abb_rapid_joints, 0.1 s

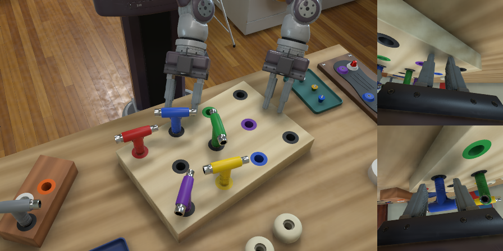R joints -26 25 36 88 -85 37 133, 549 -97 84, 60 -37 -70, 53 85 1, 50. L joints 3 26 43 72 70 28 -107, 593 118 63, 46 -42 -78, 68 74 0, 24. Torso joints 697. Camera 1090 -256 690, -61 20 -76, 32 95 -1
T_ROB_R: MoveAbsJ [-26.3,24.7,35.6,87.8,-85.0,37.2,132.7], vmax, fine, tool0;
T_ROB_R: g_MoveTo 50.0;
T_ROB_L: MoveAbsJ [3.0,26.5,42.7,71.5,70.5,27.9,-106.8], vmax, fine, tool0;
T_ROB_L: g_MoveTo 24.0;
Set_torso [696.8];

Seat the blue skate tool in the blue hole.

T_ROB_R: MoveAbsJ [-25.1,26.3,35.2,86.3,-85.3,36.9,131.6], vmax, fine, tool0;
T_ROB_L: MoveAbsJ [2.9,26.9,42.7,71.3,70.4,27.6,-106.7], vmax, fine, tool0;
